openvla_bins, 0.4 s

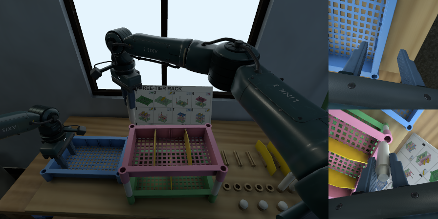R -123 -22 562, 0 80 60, -68 -44 59, 22. L -360 186 596, 0 80 60, -3 60 -80, 50. Base. Head -22 37. Camera 664, 0 -80 -60

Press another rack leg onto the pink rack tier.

122 135 140 127 128 127 0 128 128 128 128 128 128 116 128 128 128 128 128
